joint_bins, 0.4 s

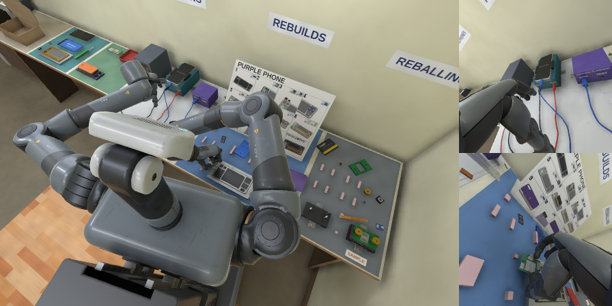R joints 105 7 -106 90 -97 99 -49, 383 29 24, -9 -34 -94, 80 -58 13, 16, tips 17 24 108, 26 68 109, 6 44 66, -13 42 58. L joints 24 77 -26 118 47 -76 65, 580 360 142, -1 0 -100, -93 -37 1, 96, tips 17 13 122, 29 -106 123, 6 -107 125, -18 -107 121. Torso joints 621. Base. Camera -36 -150 843, 51 14 -85, 28 -96 1

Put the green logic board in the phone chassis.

122 131 133 125 147 143 185 3 128 128 128 128 128 128 128 128 128 128 128 128 128 128 128 128 128 128 128 255 128 128 128 128 128 128 128 128 128 128 128 128 128 128 128 128
